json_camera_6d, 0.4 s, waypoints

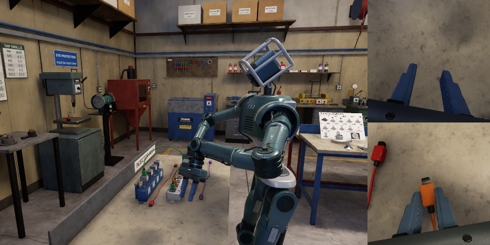R 39 290 1564, -9 66 74, 99 -3 14, 19. L 11 295 952, -26 96 -8, -73 -14 67, 35. Base. Camera 628, 0 -98 -20
{"right": {"position": [0.039, 0.290, 1.564], "rotation": [-0.114, -0.748, 0.654, 0.990, -0.028, 0.140], "gripper": 0.019}, "left": {"position": [0.011, 0.295, 0.952], "rotation": [-0.636, -0.235, -0.735, -0.727, -0.139, 0.673], "gripper": 0.035}, "base": [0.000, 0.000, 0.000]}

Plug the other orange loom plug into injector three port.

{"right": {"position": [-0.016, 0.229, 1.483], "rotation": [-0.007, -0.415, 0.910, 0.998, 0.049, 0.030], "gripper": 0.000}, "left": {"position": [0.011, 0.295, 0.953], "rotation": [-0.636, -0.235, -0.735, -0.726, -0.140, 0.673], "gripper": 0.035}, "base": [0.000, 0.000, 0.000]}
